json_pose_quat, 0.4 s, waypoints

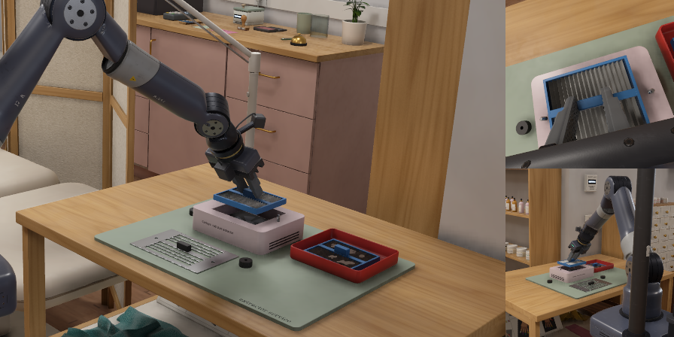R 678 -124 110, 59 8 -81, 13 -99 0, 31. Camera -476 -1352 688, 65 69 -30, 74 -67 6
{"arm": {"position": [0.678, -0.124, 0.110], "rotation": [0.020, -0.948, -0.064, -0.310], "gripper": 0.031}}

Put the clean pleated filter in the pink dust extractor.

{"arm": {"position": [0.678, -0.125, 0.102], "gripper": 0.027}}
